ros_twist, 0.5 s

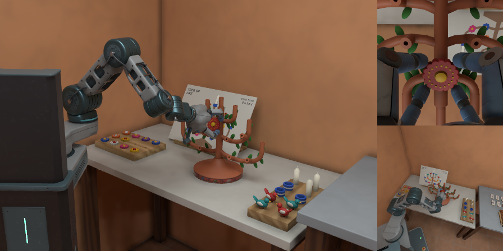R 269 -578 231, 69 -59 -42, 69 34 64, 57, tips 0 -37 157, 38 0 157, 0 39 157, -37 0 157. Base. Camera -1284 -445 712, 95 -2 -30, -2 -100 2

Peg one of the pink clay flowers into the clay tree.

twist: {linear: {x: -0.021, y: 0.022, z: 0.013}, angular: {x: 0.00, y: 0.00, z: 0.00}}
gripper: {position: 0.062}
thumb: {thumb_x: 0.000, thumb_y: -0.006, thumb_z: 0.000}
index: {index_x: 0.004, index_y: 0.000, index_z: 0.000}
middle: {middle_x: 0.000, middle_y: 0.004, middle_z: 0.000}
ring: {ring_x: -0.006, ring_y: 0.000, ring_z: 0.000}
cmd_vel: {linear: {x: 0.000, y: 0.000}, angular: {z: 0.000}}
